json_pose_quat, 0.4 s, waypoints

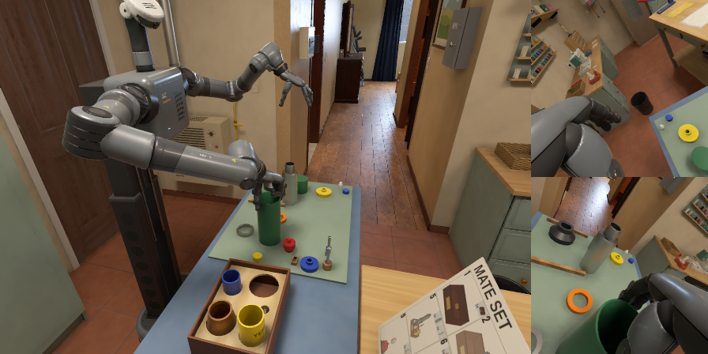R 492 -224 168, 1 1 -100, 64 77 1, 73, tips 17 1 124, 28 91 125, 6 90 125, -13 40 66. L 567 215 376, 0 0 -100, -100 0 0, 96, tips 17 13 122, 29 -106 123, 6 -107 125, -18 -107 121. Base. Camera 589 -1009 663, -12 88 -46, 99 11 -4
{"right": {"position": [0.492, -0.224, 0.168], "rotation": [0.002, 0.341, 0.940, 0.005], "gripper": 0.073, "thumb": [0.017, 0.001, 0.124], "index": [0.028, 0.091, 0.125], "middle": [0.006, 0.090, 0.125], "ring": [-0.013, 0.040, 0.066]}, "left": {"position": [0.567, 0.215, 0.376], "rotation": [0.000, 0.707, -0.707, 0.000], "gripper": 0.096, "thumb": [0.017, 0.013, 0.122], "index": [0.029, -0.106, 0.123], "middle": [0.006, -0.107, 0.125], "ring": [-0.018, -0.107, 0.121]}, "base": [0.000, 0.000, 0.000]}

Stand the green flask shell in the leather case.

{"right": {"position": [0.492, -0.224, 0.170], "rotation": [-0.002, 0.339, 0.941, 0.001], "gripper": 0.055, "thumb": [0.019, 0.036, 0.120], "index": [0.027, 0.072, 0.124], "middle": [0.006, 0.073, 0.122], "ring": [-0.013, 0.040, 0.061]}}
